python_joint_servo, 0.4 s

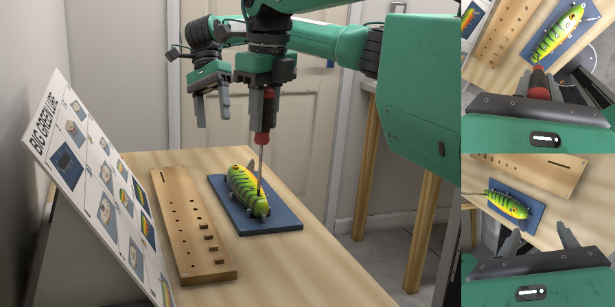R joints 102 66 -97 116 -64 68 -164, 514 -240 111, 0 50 -86, 50 -75 -44, 70. L joints 120 23 -103 109 115 -80 22, 488 20 174, 0 0 -100, -85 -52 0, 29. Torso joints 570. Base. Camera 747 725 387, -26 -90 -34, -96 27 3
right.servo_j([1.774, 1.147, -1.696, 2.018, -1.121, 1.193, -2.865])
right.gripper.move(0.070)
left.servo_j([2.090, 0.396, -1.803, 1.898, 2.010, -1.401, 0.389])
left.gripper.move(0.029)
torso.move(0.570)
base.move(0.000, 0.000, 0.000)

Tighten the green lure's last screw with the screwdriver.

right.servo_j([1.776, 1.147, -1.695, 2.018, -1.119, 1.195, -2.864])
left.servo_j([1.987, 0.413, -1.689, 1.895, 1.945, -1.497, -0.538])
left.gripper.move(0.019)
torso.move(0.568)
